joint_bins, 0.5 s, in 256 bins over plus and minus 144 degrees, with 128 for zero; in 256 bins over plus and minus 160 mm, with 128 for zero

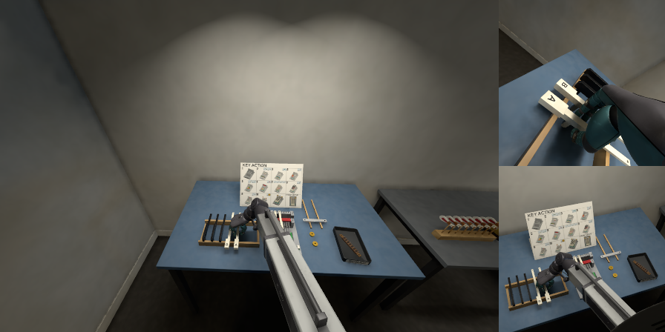R joints -14 79 110 38 -72 -85, 597 252 56, 0 0 -100, 1 100 0, 20, tips 15 30 122, 24 65 123, 6 65 123, -8 31 78, -18 32 70. Torso joints 693. Base. Camera 43 174 872, 83 2 -56, 3 -100 0

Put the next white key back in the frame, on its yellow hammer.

128 128 128 128 128 128 22 128 131 127 128 126 127 128 121 128 128 128 128 128 128 128 128 128 128 128
